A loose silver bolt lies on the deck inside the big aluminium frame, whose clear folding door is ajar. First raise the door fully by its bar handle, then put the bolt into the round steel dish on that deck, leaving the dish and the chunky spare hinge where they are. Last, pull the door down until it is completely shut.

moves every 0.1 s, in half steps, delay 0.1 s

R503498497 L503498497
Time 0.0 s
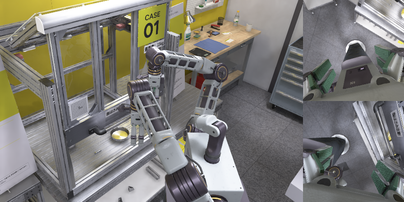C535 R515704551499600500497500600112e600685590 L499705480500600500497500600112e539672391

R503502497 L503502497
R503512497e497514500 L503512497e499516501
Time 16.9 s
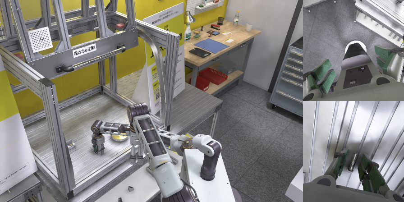C535 R423883634497600502574503433040e517805596 L498733480501600499497501600112e539700390

hold
R503494497501500501478
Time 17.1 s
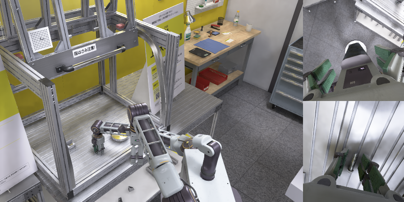C535 R423883634497600502574503433040e517805596 L499733480501600500497501600112e539700390

hold
hold
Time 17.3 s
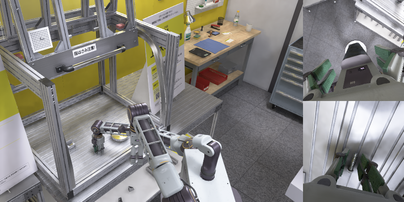C535 R423883634497600502574504433028e518805597 L499733480501600500497500600112e539700390

hold
R504494496500500500482
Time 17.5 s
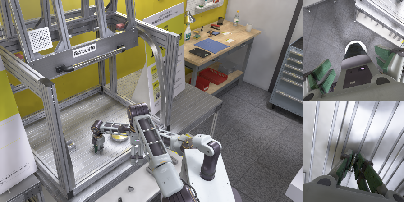C535 R423883634497600502574504433018e518805597 L499733480501600499497501600112e539700390

hold
hold
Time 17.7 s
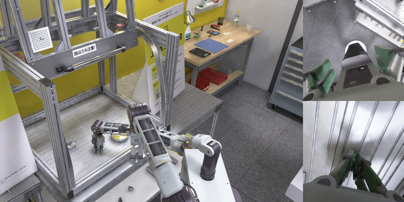C535 R423883634497600502574504433009e518805597 L499733480501600500497501600112e539700390

hold
R503486497
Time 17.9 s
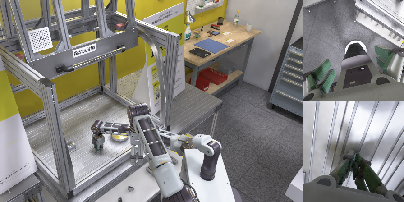C535 R423883634497600502574504433009e518805597 L499733480501600500497501600112e539700390

R503472497
R504458499
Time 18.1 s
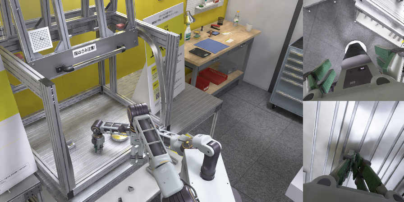C535 R423882634497600502574504433009e518805597 L499733480501600500497501600112e539700390

R504444499
R503444497
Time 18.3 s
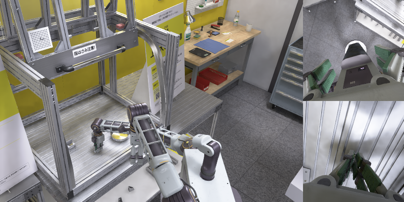C535 R423877634497600502574504433009e520804599 L499733480501600500497501600112e539700390

R504454496
R503470497
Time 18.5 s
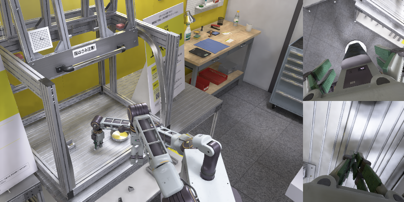C535 R423871634497600502574504433009e521802601 L499733480501600500497501600112e539700390

hold
R503494497
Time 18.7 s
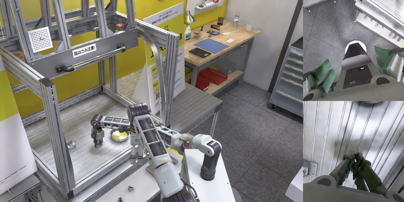C535 R423869634497600502574504433009e521801601 L499733480501600500497500600112e539700390

hold
hold
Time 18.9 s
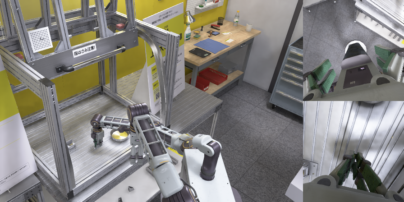C535 R423869634497600502574504433009e521801601 L498733480501600500497501600112e539700390

R515490513
R527486529
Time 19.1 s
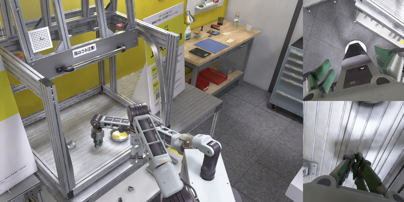C535 R423869634497600502574504433009e521801601 L499733480501600499497501600112e539700390

R542482545501500501500
R551480557503500503500
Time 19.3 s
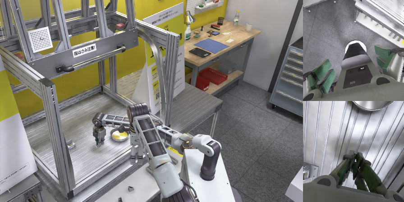C535 R426868637497600502574504433009e524800603 L498733479501600500497500600112e539700390

R557482567
R562484571500500503500
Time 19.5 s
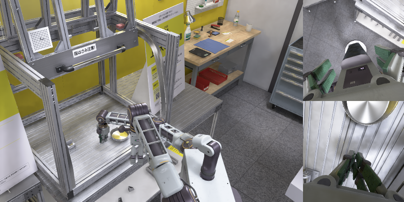C535 R433866646496600504574506433009e529799607 L499733480501600500497500600112e539700390

R562490571503500503500
R562496571
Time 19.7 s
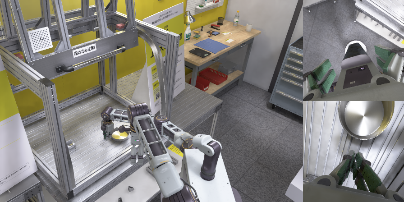C535 R439865654495600504574507433009e534797611 L499733480501600500497500600112e539700390

R562502571501500501500
R562504571503500503500
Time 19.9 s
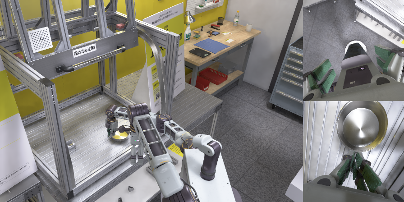C535 R446865662494600505574508433009e539796613 L499733480501600500497500600112e539700390

R557508567
R551510557503500503500
